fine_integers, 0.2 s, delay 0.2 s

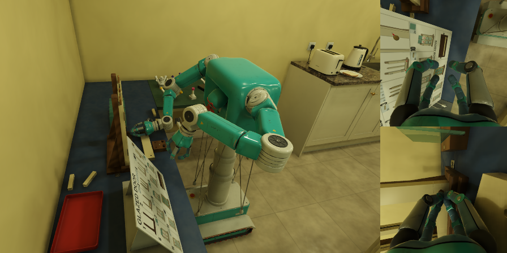R 565 -141 808, 98 0 -19, -13 71 -70, 0, tips 0 -6 125, 9 0 125, 0 7 125, -8 0 125. L 414 300 980, 28 -16 -95, -61 -79 -5, 30, tips 0 22 124, 22 0 123, 0 -22 123, -22 0 123. Base. Camera 596 988 1585, -27 -79 -55, -96 28 7
56483,-14128,80788,-6870,16632,-5727,37,0,-649,12476,858,0,12483,0,728,12504,-782,0,12529,41417,29955,97977,28804,-9849,4885,3039,0,2211,12351,2160,0,12304,0,-2168,12321,-2192,0,12324,0,0,0

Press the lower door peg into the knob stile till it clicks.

57605,-14217,80857,-6866,16631,-5728,0,0,222,12065,-62,0,11937,0,-407,11947,424,0,11891,41409,29952,97974,28804,-9850,4887,3080,0,2211,12356,2127,0,12384,0,-2228,12343,-2184,0,12329,25,0,0
